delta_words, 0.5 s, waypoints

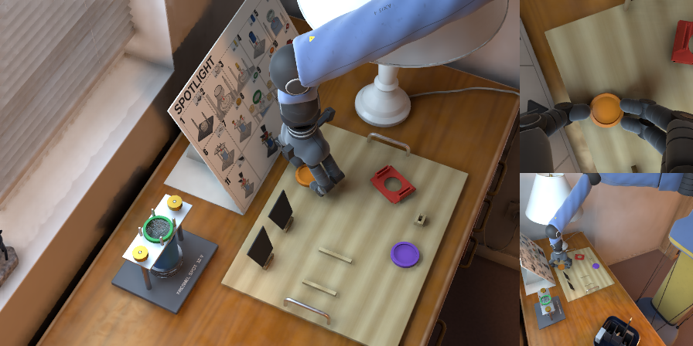R 85 1443 1035, 11 99 9, 67 0 -75, 44, tips 0 -35 160, 15 29 159, -15 33 161. Base. Camera 2222, -1 81 58, 100 1 0

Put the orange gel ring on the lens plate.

R left 1 up 22 close 16t500505497i500499500m500494498 B500500500
